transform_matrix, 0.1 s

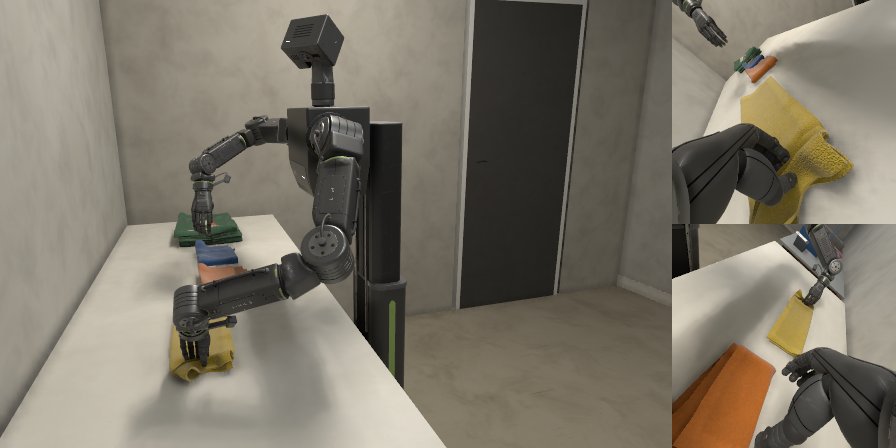R 376 -286 1001, -5 -24 -97, 17 96 -24, 70, tips 12 -2 104, 18 81 105, 3 80 105, -11 81 102, -23 81 89. L 419 265 817, 0 1 -100, -1 100 1, 5, tips 14 -33 102, 19 -51 105, 4 -50 105, -10 -50 103, -23 -48 92. Base. Camera 391 1268 1372, -27 -93 -24, -96 28 -2
right matrix: -0.984 0.170 -0.047 0.376 0.176 0.955 -0.237 -0.286 0.004 -0.242 -0.970 1.001; gripper: 0.070; thumb: 0.012 -0.002 0.104; index: 0.018 0.081 0.105; middle: 0.003 0.080 0.105; ring: -0.011 0.081 0.102; little: -0.023 0.081 0.089
left matrix: -1.000 -0.006 0.002 0.419 -0.006 1.000 0.008 0.265 -0.002 0.008 -1.000 0.817; gripper: 0.005; thumb: 0.014 -0.033 0.102; index: 0.019 -0.051 0.105; middle: 0.004 -0.050 0.105; ring: -0.010 -0.050 0.103; little: -0.023 -0.048 0.092
base: 0.000 0.000 0.000

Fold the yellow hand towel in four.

right matrix: -0.984 0.170 -0.047 0.376 0.177 0.955 -0.237 -0.286 0.004 -0.242 -0.970 1.001; index: 0.018 0.080 0.105
left matrix: -1.000 -0.006 -0.002 0.417 -0.006 1.000 0.009 0.263 0.002 0.009 -1.000 0.813; gripper: 0.000; thumb: 0.018 -0.065 0.083; index: 0.017 -0.029 0.095; middle: 0.004 -0.040 0.100; ring: -0.010 -0.045 0.102; little: -0.023 -0.046 0.092
